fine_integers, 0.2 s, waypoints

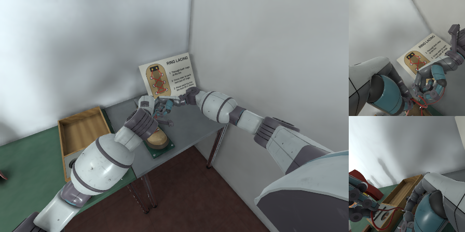R 690 -158 966, -46 81 -36, 85 51 7, 0, tips 24 48 134, 28 66 136, 9 56 79. L 643 -125 1036, 44 -10 -90, -87 22 -45, 0, tips 21 -49 154, 25 -65 155, 9 -55 82. Base. Head -23 45. Camera 122 -32 1536, 64 -28 -71, -40 -92 0
69043,-15766,96572,-9506,-17787,-7383,0,2426,4822,13352,2814,6604,13613,898,5558,7892,64275,-12495,103576,-17198,22123,-5061,0,2110,-4864,15389,2542,-6533,15536,865,-5487,8226,0,0,0,-4069,7923

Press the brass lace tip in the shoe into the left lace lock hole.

69454,-14028,98108,-6794,-22714,-6755,0,2509,5679,12932,2956,5699,13084,900,5570,7894,62381,-10659,102146,-14215,22569,-3355,0,2206,-5653,15190,2628,-5675,15282,865,-5486,8232,33,-25,-3,-4051,7933
